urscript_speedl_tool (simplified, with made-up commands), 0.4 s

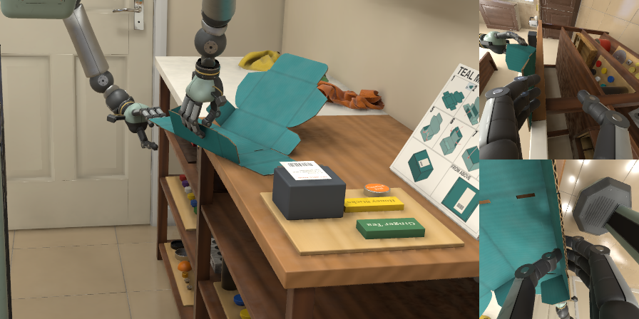R -69 551 1887, -7 98 21, -83 6 -55, 0, tips 0 -3 144, 23 10 146, 0 13 145, -23 15 145. L -213 660 2170, 58 20 -79, -12 98 16, 59, tips 0 39 145, 23 -38 146, 0 -38 147, -23 -39 147. Base. Camera 1489, 2 32 95, 100 -5 0

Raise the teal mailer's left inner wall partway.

right: speedl(in_tool([0.000, 0.000, 0.000, 0.00, 0.00, 0.00]), a=5)
right: rq_move(255)
right: set_thumb([0.000, 0.000, 0.000])
right: set_index([0.000, 0.000, 0.000])
right: set_middle([0.000, 0.000, 0.000])
right: set_ring([0.000, 0.000, 0.000])
left: speedl(in_tool([-0.001, -0.091, 0.036, 0.00, 0.00, 0.00]), a=5)
left: rq_move(134)
left: set_thumb([0.000, 0.000, 0.000])
left: set_index([0.000, 0.000, 0.000])
left: set_middle([0.000, 0.000, 0.000])
left: set_ring([0.000, 0.000, 0.000])
set_base([0.000, 0.000, 0.000])
